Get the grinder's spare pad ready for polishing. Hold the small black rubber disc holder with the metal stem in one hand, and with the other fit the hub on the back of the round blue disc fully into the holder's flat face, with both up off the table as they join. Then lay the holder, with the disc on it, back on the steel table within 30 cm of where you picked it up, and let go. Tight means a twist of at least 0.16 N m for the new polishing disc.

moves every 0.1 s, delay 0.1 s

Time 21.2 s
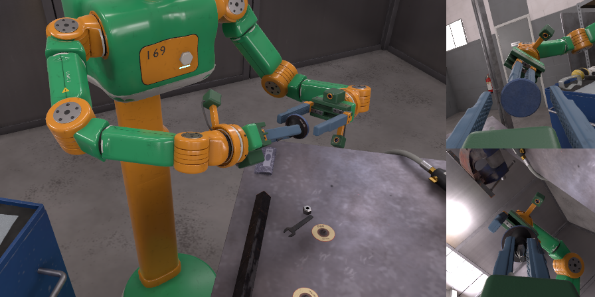C537 R534616416575527560440567544013e441599398 L534615419431481430428512568070e536630493

R497501498497500500500 L505500508
R494502495494499500500 L509501513
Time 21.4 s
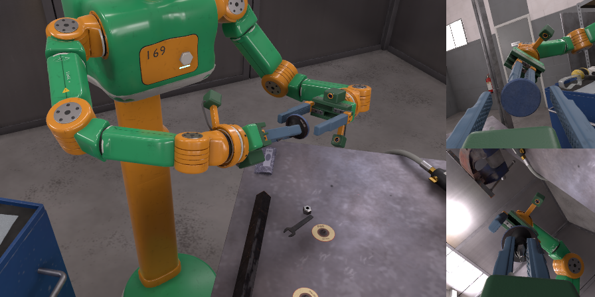C537 R534617416575528560440568543013e441599398 L535615420431481430428512568070e537630493

R493504493489499500500 L514502519
R492506491484499500500 L517502522
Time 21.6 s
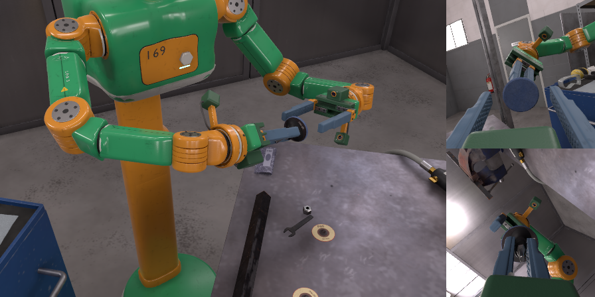C537 R533617415575531559440569540013e440599397 L538616422431481430428512568070e537629494

R493508491482498500500 L518502524
R494509492481497501500 L517502522
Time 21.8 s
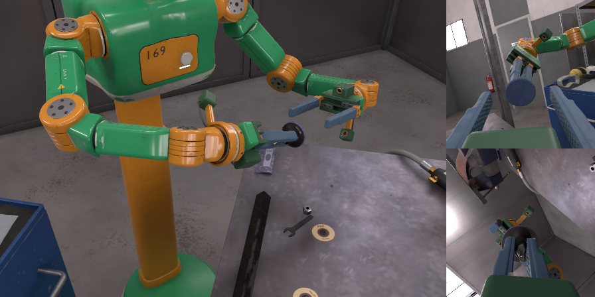C537 R532619412574540554440575528013e439596397 L543617428431481430428512568070e540627496

R495512492481497501500 L514502518
R495513492481496501500 L509501514
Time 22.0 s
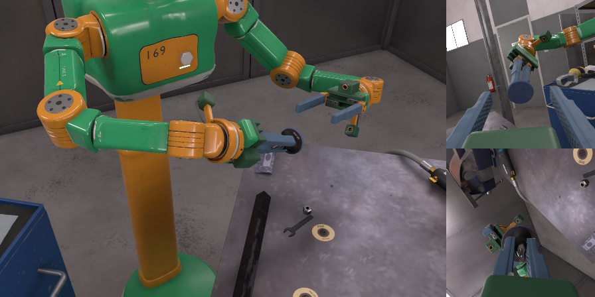C537 R531622410572548550438577516013e439594396 L547617432431481430428512568070e543625497

R496515492482495501500 L504500508
R496517493482495502500 L500499503
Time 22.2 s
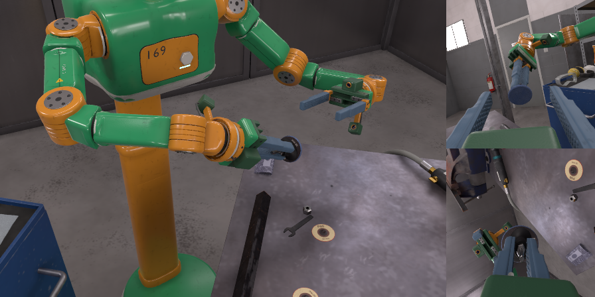C537 R531625409570555546437578503013e439593396 L548618434431481430428512568070e543624497

R497519493482495502500
R497519494481494502500
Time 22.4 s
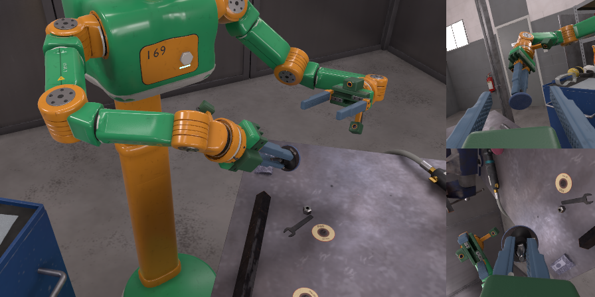C537 R530629407568561541436577491013e440592396 L548617434431481430428512569070e544624497

R498521494482493502500
R499521494482493502500
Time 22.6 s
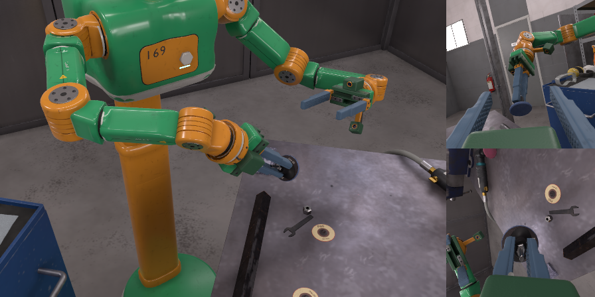C537 R530633406565567536436573477013e441591396 L548617434431482430428512569070e544624497

R499522495483492503500
R499523495483492503500
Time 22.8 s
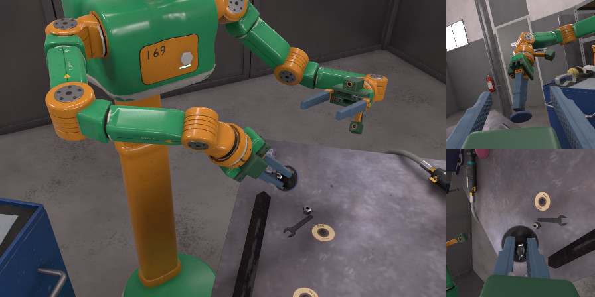C537 R530636405562571532436570468013e442591397 L548617434431482430428512569070e544624497

R499524495483492504500
R499524495483491504500
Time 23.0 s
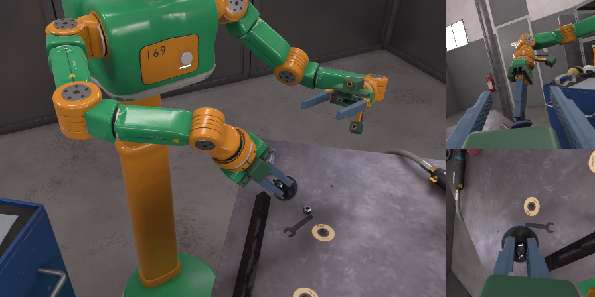C537 R531642404559576527437564456013e444591397 L548617434431482430428512569070e544624497

R499524496483491504500 L498500501
R500524497484491504500
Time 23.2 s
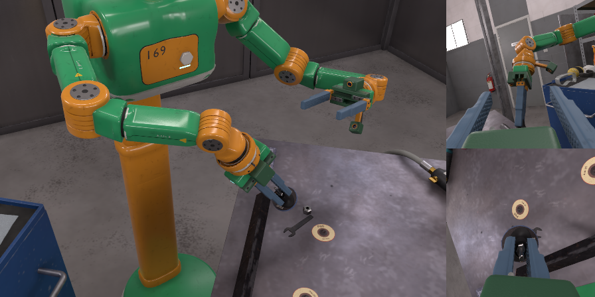C537 R531647403554581521438556444013e447592398 L548617434431482430428512569070e544624497

R500524497485490505500
R500524497485489506500
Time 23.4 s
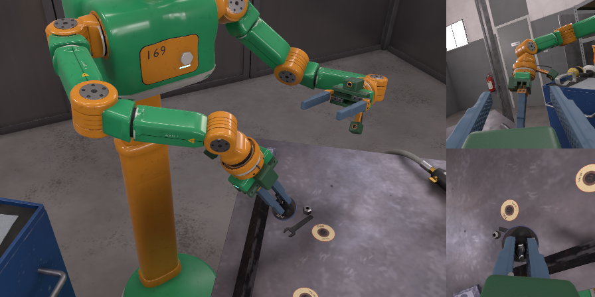C537 R531652402550585515441547435013e449592400 L548618434431482430428512569070e544624497

R500523498485489506500
R500522499485490506500
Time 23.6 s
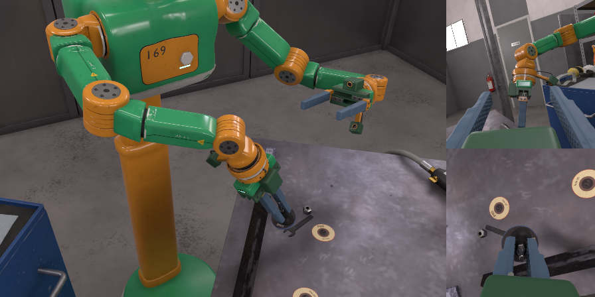C537 R532657402545589510445537425013e453593401 L548618434431482430428512569070e544624497

R500522499486490507500
R500522499487489507500
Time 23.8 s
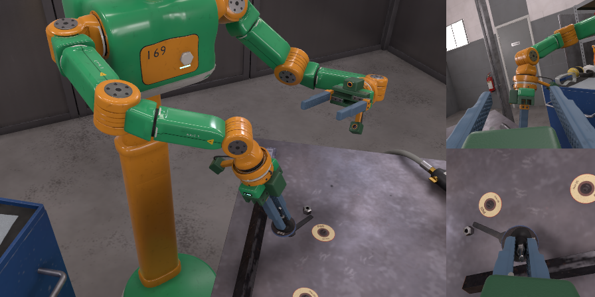C537 R532663402539592503450524417013e459595405 L548618434431482430428512569070e544624497

R500521500487488507500
R500519500487489507500
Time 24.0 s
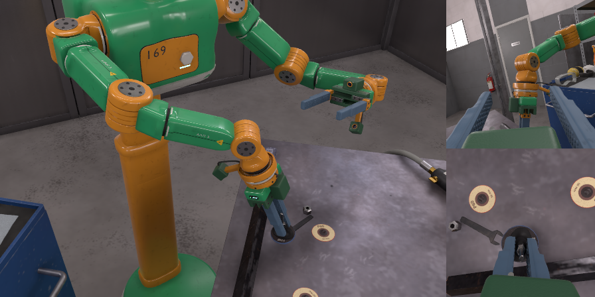C537 R532667401535594499455516412013e461596407 L548618434431482430428512569070e544624497

R499516501490491507500
R499514502493493505500
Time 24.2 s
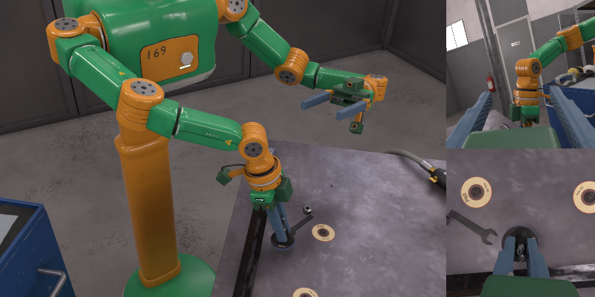C537 R533671401530595493462506408013e465598411 L548618434431482430428512569070e544624497

R499511501495496503500
R498509500
